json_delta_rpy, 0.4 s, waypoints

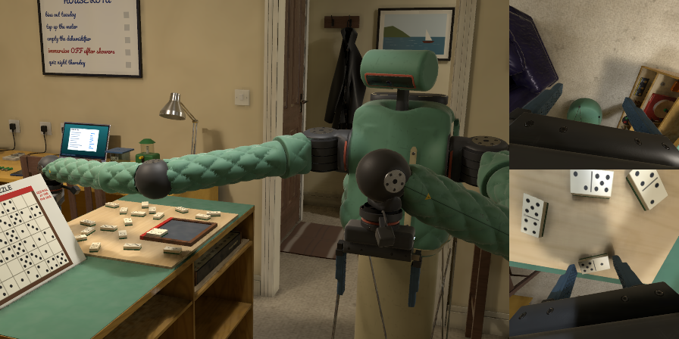R 323 -1136 34, 0 0 -100, 89 45 0, 66. L 873 54 242, 0 0 -100, 0 -100 0, 110. Base. Camera 1747 164 652, -91 -35 -22, -36 93 1

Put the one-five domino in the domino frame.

{"right": {"position": {"x": 0.8, "y": 0.0, "z": -2.1}, "rotation": {"roll": 0.0, "pitch": 0.0, "yaw": 0.5}, "grip": 0.43}, "left": {"position": {"x": -0.1, "y": 0.0, "z": 0.2}, "rotation": {"roll": -0.1, "pitch": 0.0, "yaw": 0.0}}}
